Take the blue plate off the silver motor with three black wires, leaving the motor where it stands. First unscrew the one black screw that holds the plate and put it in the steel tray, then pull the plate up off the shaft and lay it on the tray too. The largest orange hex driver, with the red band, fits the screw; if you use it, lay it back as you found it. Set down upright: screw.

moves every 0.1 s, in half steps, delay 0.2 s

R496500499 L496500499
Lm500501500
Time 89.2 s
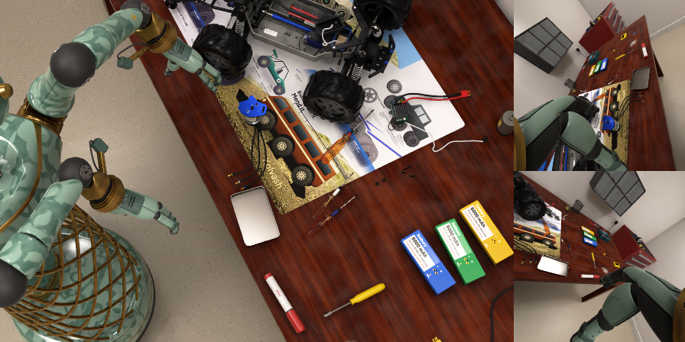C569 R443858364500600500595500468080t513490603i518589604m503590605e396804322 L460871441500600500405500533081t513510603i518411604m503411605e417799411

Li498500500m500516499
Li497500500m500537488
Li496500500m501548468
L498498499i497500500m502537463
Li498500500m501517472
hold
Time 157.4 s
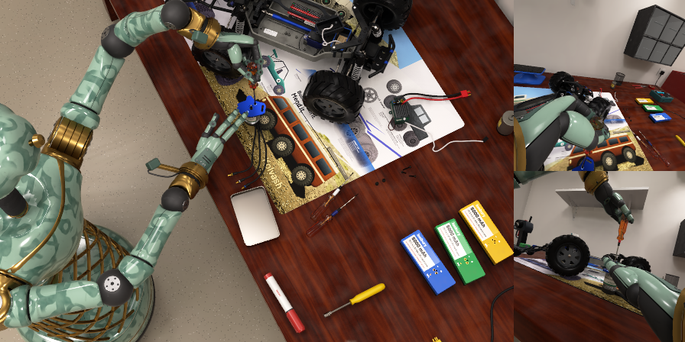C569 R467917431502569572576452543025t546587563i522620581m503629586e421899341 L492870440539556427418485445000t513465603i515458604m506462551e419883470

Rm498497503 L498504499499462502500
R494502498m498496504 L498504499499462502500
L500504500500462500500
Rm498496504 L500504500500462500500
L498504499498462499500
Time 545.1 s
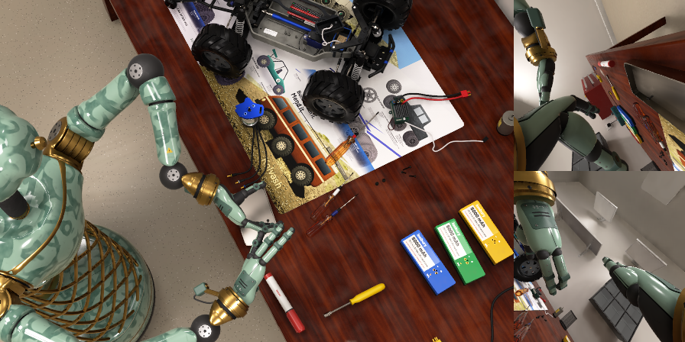C569 R503886354572545553526412540023t546587563i523620581m503627589e414891305 L498896382591531528469504595081t513509604i517413605m504413605e436864442

Lt500501500
Lt500500501i500497499
hold
Lt500500501
L498498501t500497501i500503501m500503500
L496492507492492506500t500495501i500505501m500505500
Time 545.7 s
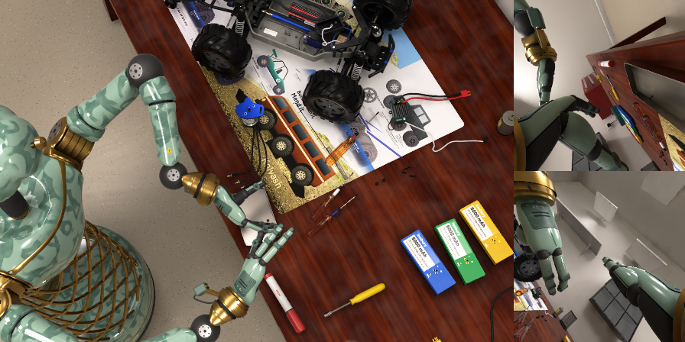C569 R503886354572545553526412540023t546587563i523620581m503627589e414891305 L498896382591531528469504595081t513511603i518413605m504411606e436864442

L496484513484484514500t500494501
L495478519481482517500i500503500m500504500
L495480526481482517500t500496501i500499500m499500500
L494482529481482517500t500492501i500503501m500502500
L495484532481482517500t500498500i500501500m500500499
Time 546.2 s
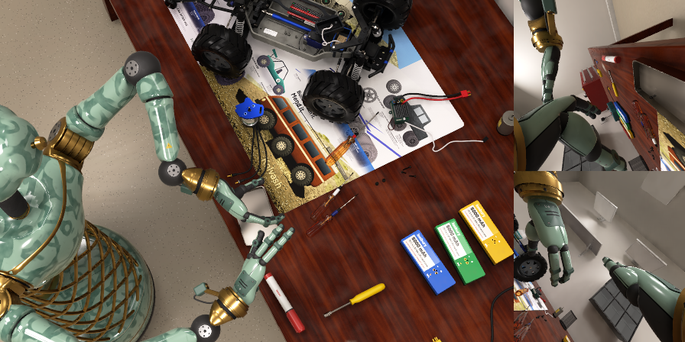C569 R503886354572545553526412540023t546587563i523620581m503627589e414891305 L497893385585542533460510591075t513504605i518417606m504416606e435863443

L495486534482480518500t500495501i500504501m500502500
L494488536482480518500t500491500i500506500m500504500
L492490543481480517500t500504499i500499499m500501500
L490490551480480519500
L488492557480480519500
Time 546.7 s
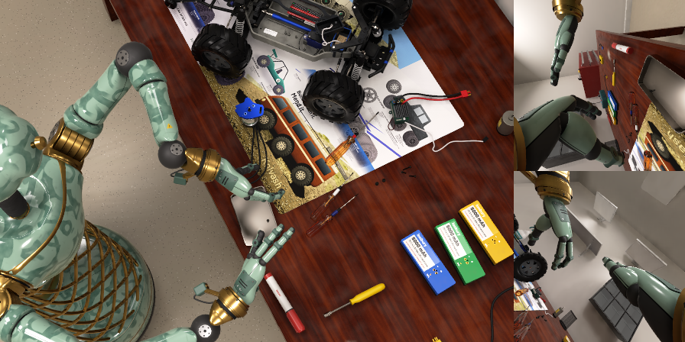C569 R503886354572545553526412540023t546587563i523620581m503627589e414891305 L496890394569562537442518579066t513497606i518421607m503418605e431862448

L486492558481480517500
L487492561481480517500
L487494561481482517500e493530531
L488494559481482517500e499534527
L491496556482480518500e497524518
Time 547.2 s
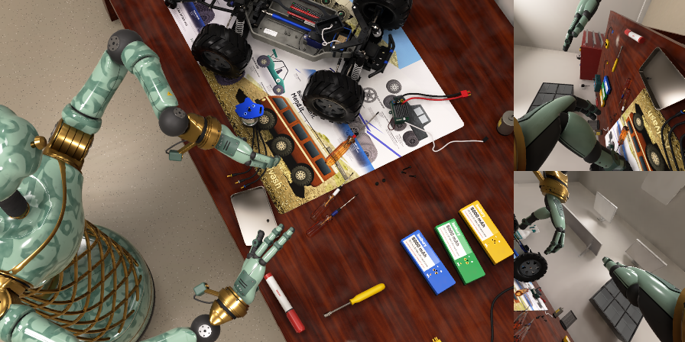C569 R503886354572545553526412540023t546587563i523620581m503627589e414891305 L492888410550580534425520563073t513503604i518418605m503418605e425866457

L493498548482480518500e497516512
L492500542482482518500e500514508
L493504540483482516500e502518507
L495508538483482516500
L496514536483482516500
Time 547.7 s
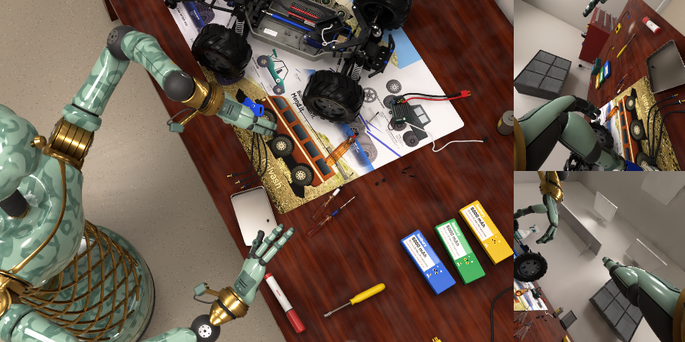C569 R503886354572545553526412540023t546587563i523620581m503627589e414891305 L490888425529593524412516545073t513503604i518418605m503418605e424873463

L497518534483482516500
L495520532483482516500
L496524530483484516500
L498526529483484516500
L499526525484484514500
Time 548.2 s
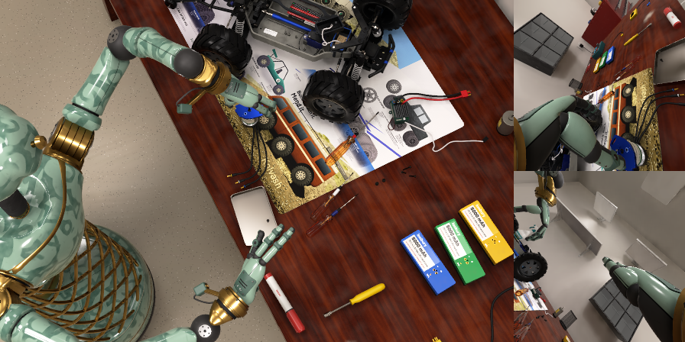C569 R503886354572545553526412540023t546587563i523620581m503627589e414891305 L488893435511599511404508527073t513503604i518418605m503418605e423878466

L498516514492490508500
L497506503
L496500499
L496498499500500500500
hold
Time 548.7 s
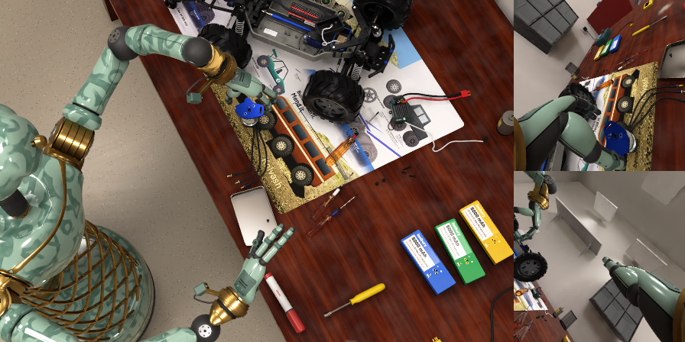C569 R503886354572545553526412540023t546587563i523620581m503627589e414891305 L488898440500600500401500516073t513503604i518418605m503418605e423881467

L496500499
L497514497
L497528497
L496528499
L498522499
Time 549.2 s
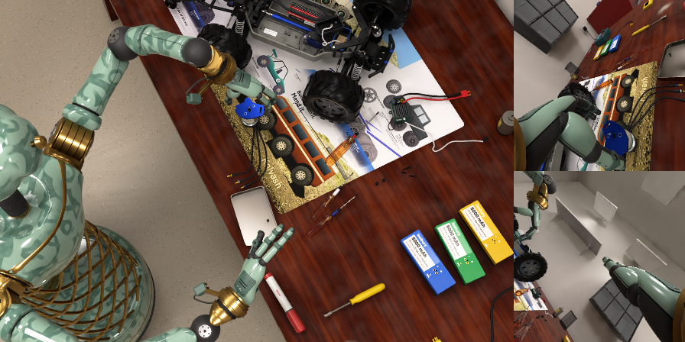C569 R503886354572545553526412540023t546587563i523620581m503627589e414891305 L488899440500600500401500516073t513503604i518418605m503418605e422881468

L499514498
L496508499
hold
hold
Lt500499500i500501500m500501500
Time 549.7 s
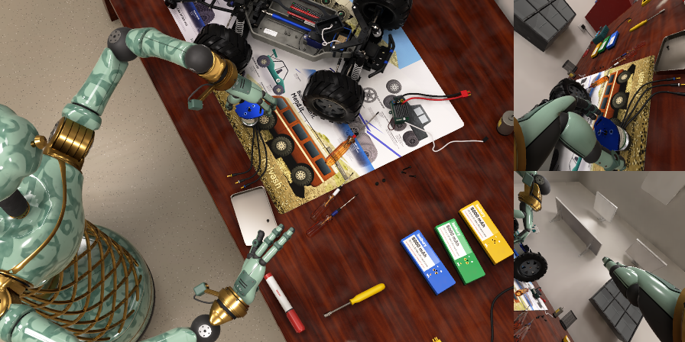C569 R503886354572545553526412540023t546587563i523620581m503627589e414891305 L488905439500600500401500516073t513503604i518418605m503418605e422884469

hold
Lt500496500i500503500m500504500
Lt500494500i500505500m500505500
Li500505500m500505500
Lt500494500i500505500m500505500
Lt500498500i500505500m500505500
Lt499500500i500501500m500505500
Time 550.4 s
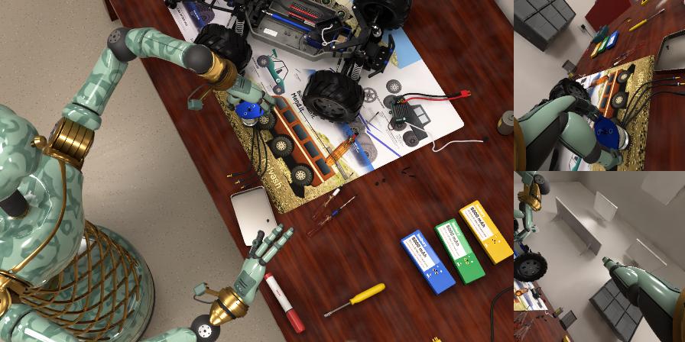C569 R503886354572545553526412540023t546587563i523620581m503627589e414891305 L488905440500600500401500516061t513497604i518424605m504424605e422885469

Lt500495500i500503500m500501500
L496500499t500488500i500506500m500502500
Lt501483500i500509501m500503500
Lm500504500
Lt500484499i500510500m500506499
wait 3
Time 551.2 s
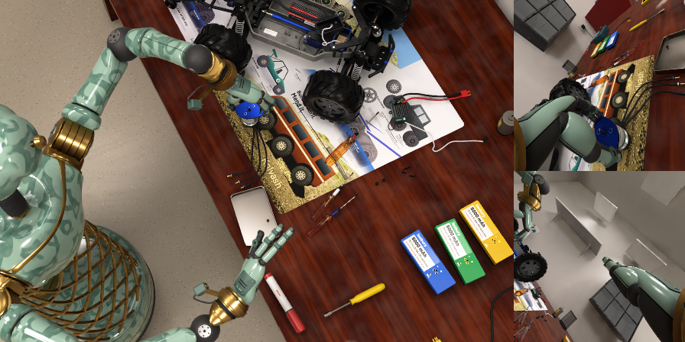C569 R503886354572545553526412540023t546587563i523620581m503627589e414891305 L488905440500600500401500516058t513496604i518426606m504425605e422885469

L498498499
L498496499
L496496499
L496494499
hold
hold
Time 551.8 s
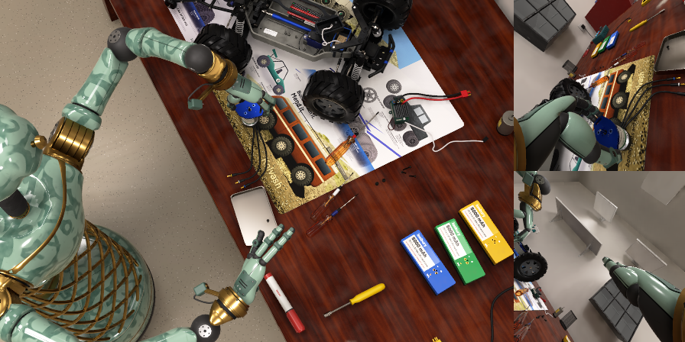C569 R503886354572545553526412540023t546587563i523620581m503627589e414891305 L488905440500600500401500516058t513496604i518426605m503425605e422884469

hold
L496496499
L497492497
L497488497
L496486499t502484499m500505500
L496484499
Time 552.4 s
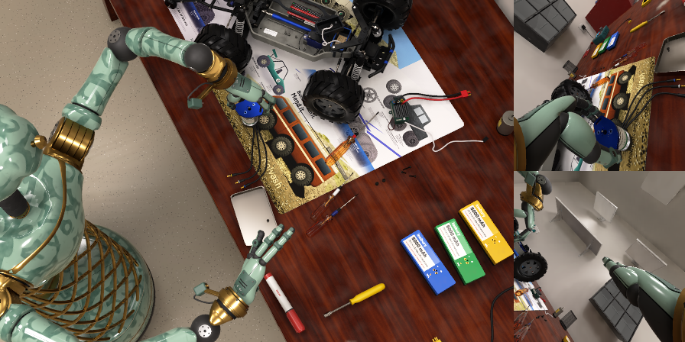C569 R503886354572545553526412540023t546587563i523620581m503627589e414891305 L488903439500600500401500516058t513496604i518426605m503425605e422884469

L496482499
L496480499
L496478499
L497476495500508500500
L496478491500514500500
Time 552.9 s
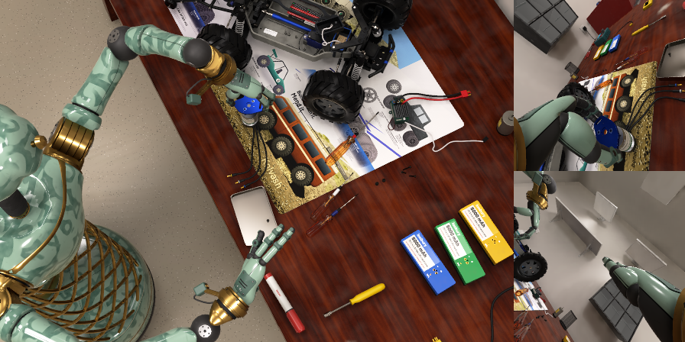C569 R503886354572545553526412540023t546587563i523620581m503627589e414891305 L488898439500600500401500516058t514496604i518425605m503425605e422881468

L496484486501518498500
L495488480501524498500
L496492470500528500500
L497494460500530500500
L498496449500532500500
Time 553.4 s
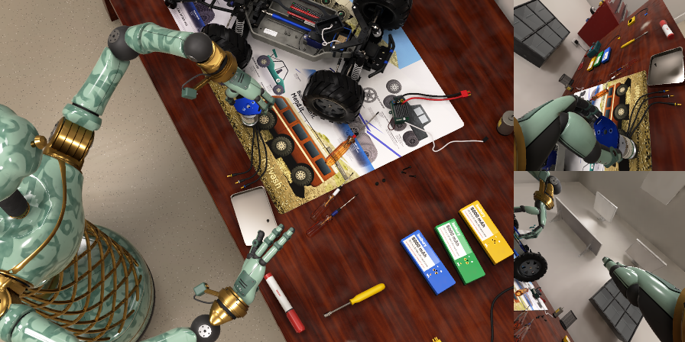C569 R503886354572545553526412540023t546587563i523620581m503627589e414891305 L488894436500600500405500533058t514496604i518425605m503425605e423878466

L495496443500536500500
L496496441500536500500
L496498439500534500500
L496500441500534500500
L496504441498532499500
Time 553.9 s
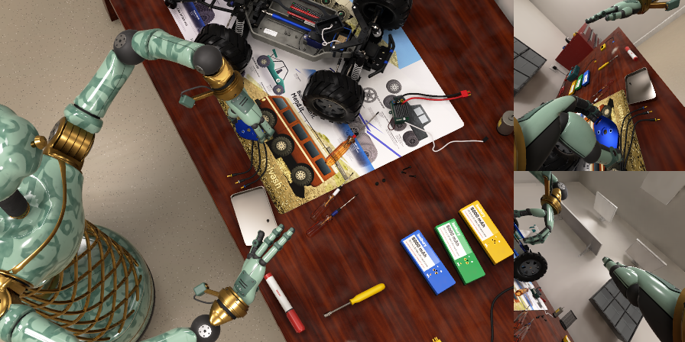C569 R503886354572545553526412540023t546587563i523620581m503627589e414891305 L488893421500600501421500561058t514496604i518425605m503425605e427873461

L497510437498532499500e530498469
L498516433500532500500t500485500i499510500e533502466
L496522432500530500500
L496524434498530499500
L496526441498528499500
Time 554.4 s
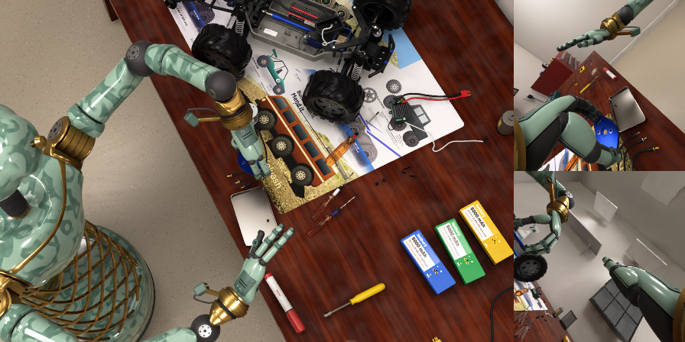C569 R503886354572545553526412540023t546587563i523620581m503627589e414890305 L488896403500600500444500583058t514496605i518426605m503425605e434871453

L496528449500522500500
L497528460500518500500
L496528470501514498500
L496528478499512498500
L495528480498510499500
